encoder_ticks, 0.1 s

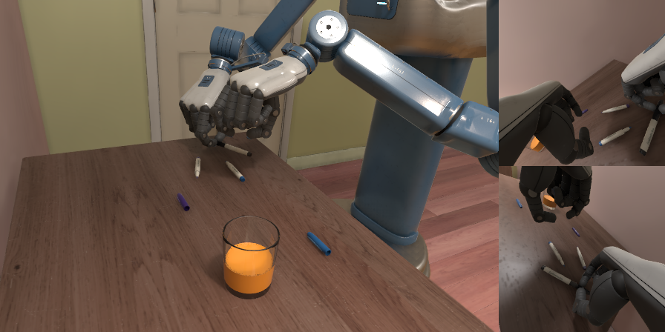R joints 24 29 -46 114 30 -70 28, 617 -27 16, -7 11 -99, 88 48 -1, 0, tips 25 53 155, 27 78 157, 9 64 88, -14 62 79, -31 59 72. L joints 16 32 -38 129 0 -82 47, 637 146 103, 23 0 -97, -97 2 -23, 15, tips 24 -41 155, 25 -92 157, 9 -62 105, -14 -57 94, -30 -55 84. Torso joints 380. Camera 984 772 394, -46 -77 -44, -87 49 6
2321,2380,1525,3340,2384,1248,2361,0,25,53,155,27,78,157,9,64,88,-14,62,79,-31,59,72,2227,2414,1619,3512,2053,1111,2583,15,24,-41,155,25,-92,157,9,-62,105,-14,-57,94,-30,-55,84,380

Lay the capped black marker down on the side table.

2310,2385,1523,3333,2383,1267,2353,1,26,58,153,28,70,151,9,64,89,-15,61,80,-30,59,73,2252,2417,1623,3476,2156,1083,2551,15,24,-41,154,25,-92,157,9,-62,105,-14,-58,94,-30,-55,84,380
